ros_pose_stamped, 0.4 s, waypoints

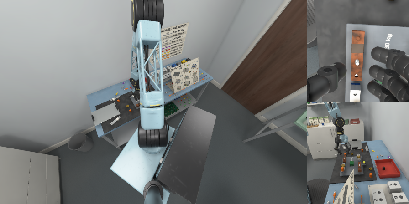R 400 -328 120, 1 0 -100, 87 -49 1, 34, tips 0 -30 176, 30 28 178, 0 28 178, -30 28 178. Base. Camera -24 141 968, 28 -50 -82, -87 -50 0
pose: {position: {x: 0.4002, y: -0.3282, z: 0.1196}, orientation: {x: 0.863, y: 0.505, z: 0.002, w: 0.002}}
gripper: {position: 0.0340}
thumb: {thumb_x: 0.0000, thumb_y: -0.0297, thumb_z: 0.1755}
index: {index_x: 0.0303, index_y: 0.0282, index_z: 0.1776}
middle: {middle_x: 0.0000, middle_y: 0.0276, middle_z: 0.1777}
ring: {ring_x: -0.0303, ring_y: 0.0276, ring_z: 0.1779}
base: {forward: 0.0000, left: 0.0000, turn_left: 0.000}

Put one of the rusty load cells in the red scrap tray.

pose: {position: {x: 0.3974, y: -0.3293, z: 0.0770}, orientation: {x: 0.859, y: 0.511, z: -0.002, w: 0.001}}
gripper: {position: 0.0336}
thumb: {thumb_x: 0.0000, thumb_y: -0.0287, thumb_z: 0.1755}
index: {index_x: 0.0303, index_y: 0.0272, index_z: 0.1776}
middle: {middle_x: 0.0000, middle_y: 0.0266, middle_z: 0.1777}
ring: {ring_x: -0.0303, ring_y: 0.0266, ring_z: 0.1779}
base: {forward: 0.0000, left: -0.0001, turn_left: 0.000}
